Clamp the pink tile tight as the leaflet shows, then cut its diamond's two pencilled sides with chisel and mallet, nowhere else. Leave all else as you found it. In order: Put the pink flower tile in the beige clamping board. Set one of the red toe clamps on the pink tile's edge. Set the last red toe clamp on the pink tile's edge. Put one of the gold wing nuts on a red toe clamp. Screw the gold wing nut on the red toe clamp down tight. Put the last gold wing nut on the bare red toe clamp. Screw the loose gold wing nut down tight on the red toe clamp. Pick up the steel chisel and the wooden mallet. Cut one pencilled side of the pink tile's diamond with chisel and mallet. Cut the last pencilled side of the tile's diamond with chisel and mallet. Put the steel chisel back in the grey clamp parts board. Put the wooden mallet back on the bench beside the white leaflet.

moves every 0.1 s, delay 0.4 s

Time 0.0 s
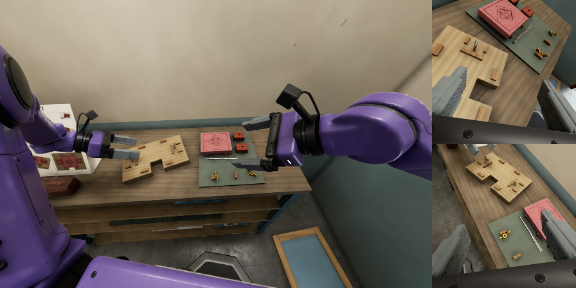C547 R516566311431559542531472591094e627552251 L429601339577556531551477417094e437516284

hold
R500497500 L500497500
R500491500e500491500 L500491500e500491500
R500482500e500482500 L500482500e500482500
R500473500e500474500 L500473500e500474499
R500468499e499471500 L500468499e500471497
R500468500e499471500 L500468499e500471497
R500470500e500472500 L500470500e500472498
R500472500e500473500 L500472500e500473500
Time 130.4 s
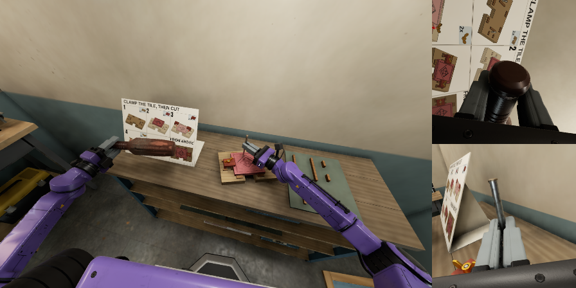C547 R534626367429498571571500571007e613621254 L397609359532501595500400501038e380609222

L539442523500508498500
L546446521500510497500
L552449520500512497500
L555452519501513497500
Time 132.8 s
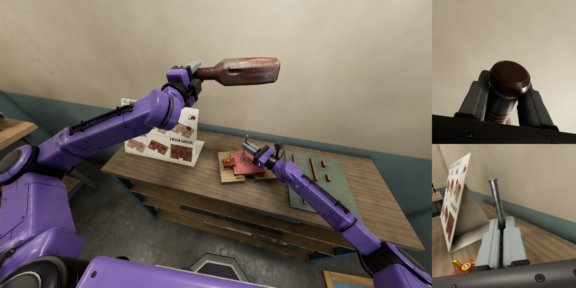C547 R534626367429498571571500571007e612621254 L489546371529496596486401500038e393574299

hold
hold
L499567500501499496500
L497636500501498499500
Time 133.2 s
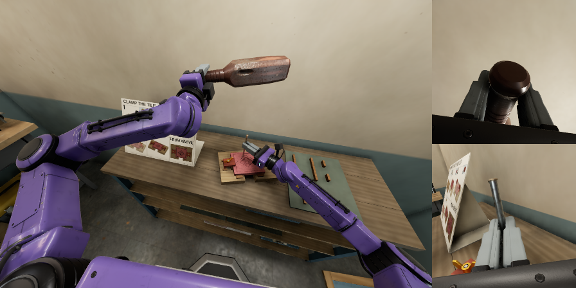C547 R534626367429498571571500571007e613621254 L494546368522496597484401499038e401572305

L490699499498499521500e485569483
L484697495496500539500e489557482
L493583494498501517500e495523491
L506443495502501480500e502489504
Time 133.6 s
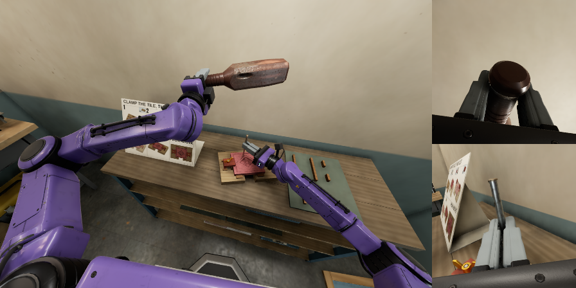C547 R534626367429498571571500571007e612621255 L494555368521494598482402498038e401573306

L513344499501501472500e510452515
Re500500500 L510304500e515432517
L505346495501501485490e514444512
L501413493501501493490e507466505
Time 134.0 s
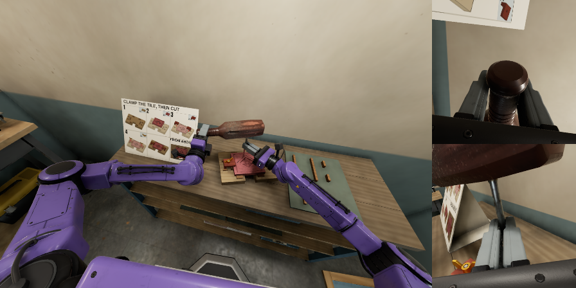C547 R535627367429499571571500571007e613621254 L491604367521500598503400499037e398592300

L499466495501501495490e502488501
Le501497500
hold
hold
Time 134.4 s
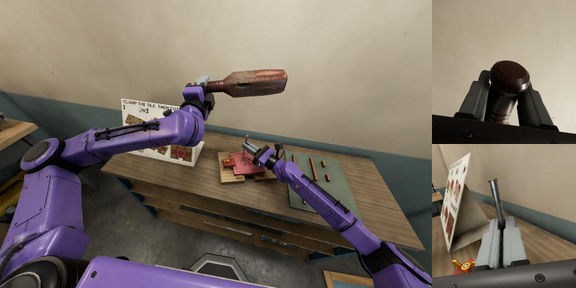C547 R534626367429498571571500571007e612621255 L494551368521496598484401499038e400575305

hold
hold
hold
L499569503492498497500
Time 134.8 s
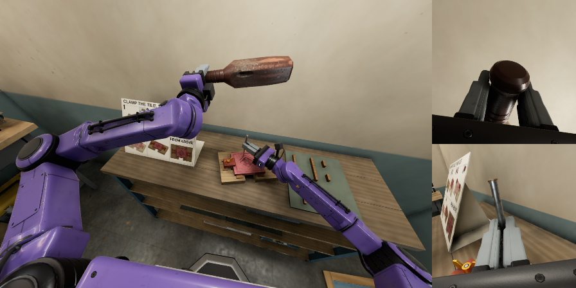C547 R534626367429499571571500571007e613620254 L494546367521494598482402498038e401571305

L496639505486496501500e494549495
L489701504485495522500e493562491
L482696499490497538500e498555490
L492583496495499516500e498522495
L506444496500500479500e502488503
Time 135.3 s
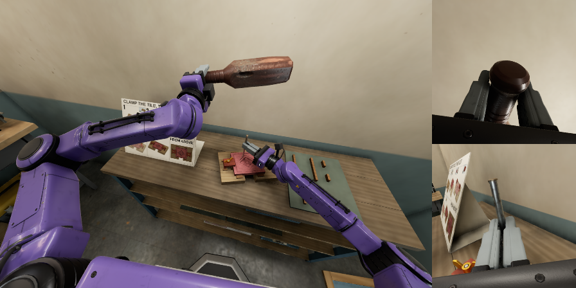C547 R534626367429498571571500571007e613621254 L494547367521494598482402498038e401572305

L513344498500501472500e509450512
L511304499501501479490e516431514
L505346495501502489490
L502412492501502494490
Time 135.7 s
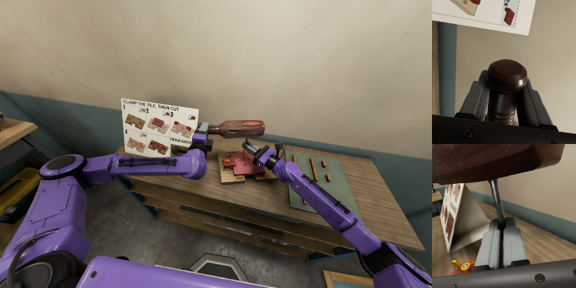C547 R535626367429498571571500571007e613621254 L490605369514511598504401510037e400590302

L500466495501501496490
hold
hold
hold
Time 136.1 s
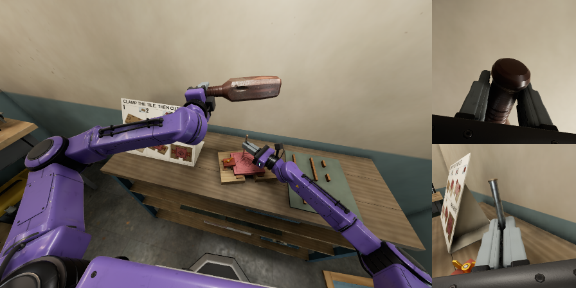C547 R534626367429498571571500571007e612621254 L493555370516508598483402511037e403572306

hold
hold
hold
L499563500505499497500
